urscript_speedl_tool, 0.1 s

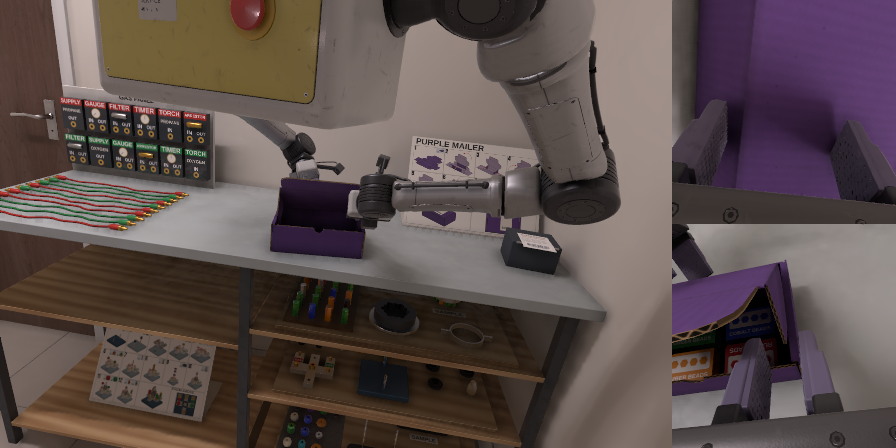R 99 285 875, -1 48 88, 100 0 1, 24. L -26 315 1018, 35 67 -66, 0 -70 -71, 80. Base. Camera 415, 3 34 94, 99 -10 0

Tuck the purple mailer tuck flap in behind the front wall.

speedl(in_tool([0.084, -0.104, -0.164, -0.01, -0.39, -0.02]), a=5) # right
rq_move(254) # right
speedl(in_tool([0.000, 0.000, 0.000, 0.00, 0.00, 0.00]), a=5) # left
rq_move(38) # left
set_base([0.000, 0.000, 0.00])
